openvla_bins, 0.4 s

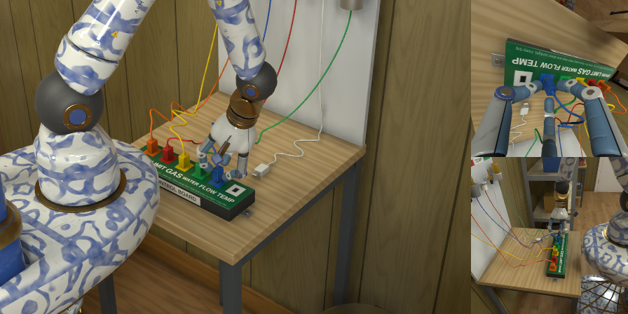R -30 20 1583, -27 63 73, -57 -72 40, 28, tips 0 -22 147, 19 11 147, -19 11 147. Camera 1717, 0 -83 -56

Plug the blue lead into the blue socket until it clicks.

127 120 123 110 159 135 51 128 128 128 128 128 128 128 128 128
